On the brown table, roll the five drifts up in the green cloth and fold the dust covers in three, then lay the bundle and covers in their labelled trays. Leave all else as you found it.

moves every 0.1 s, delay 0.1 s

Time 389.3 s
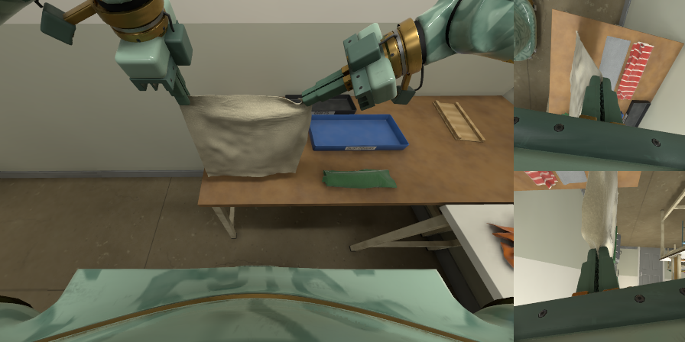C558 R526551326423562516501526403002e627526277 L469551325499597526499474597002e401522299 E500558

R501500496499500500500 L500500496499500500500
R501500492497500500500 L500501493497500499500
R502501486495500500500 L501501487495501499500
R503502481493500500500 L501502481493501498500
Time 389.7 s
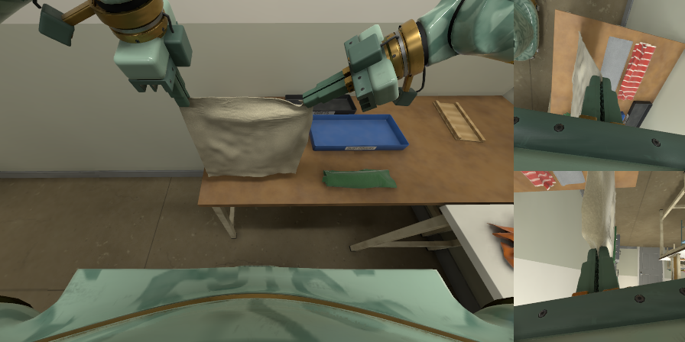C558 R526551324423563515501524403002e628526277 L469551324500597524499476597002e401522299 E500558

R504503476491500500500 L501503475491500497500
R504503472489500500500 L502504472489500497500
R504503470488501500500 L502504472488501497500
R505504471488500500500 L501504472488501497500e496505498
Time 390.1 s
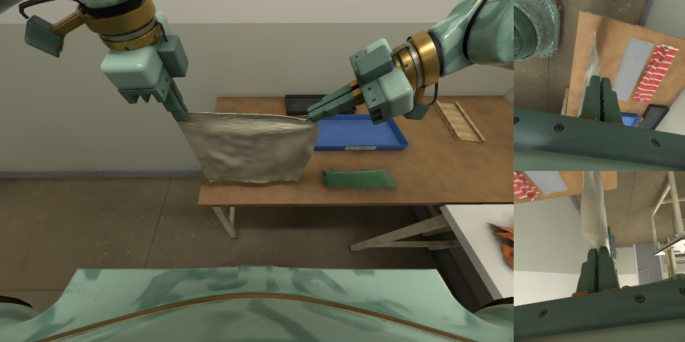C558 R528553314423564507500511401002e631527273 L470553314504599511499489599002e399521298 E500558

R505506473488500500500 L501506473488501497500
R504509475489500500500 L501510476489501498500
R503515483 L500515483493501499500
R502520491498500499500 L499519491
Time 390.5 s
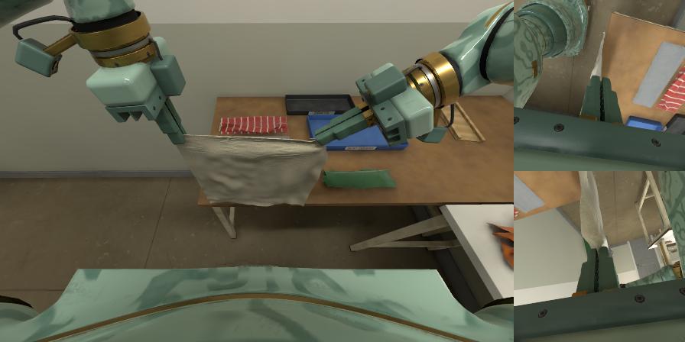C558 R529555302423564496499493400002e633528268 L470556302508599494500506600002e397524297 E500558

R502522496499500499500 L499521496
R502522498e501504498 L499522498
R502522499 L499522499
R502522499 L499522499
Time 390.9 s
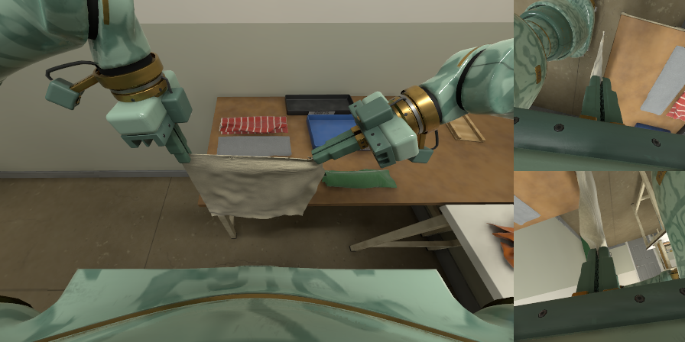C558 R529565299423564495499491400002e634531266 L470565300509599491501509600002e396531297 E500558

R502523499 L498522499
R502523500 L498522500e499520499
R502522503 L498522503e500521499
R502521508501500499500 L499520508501500501500
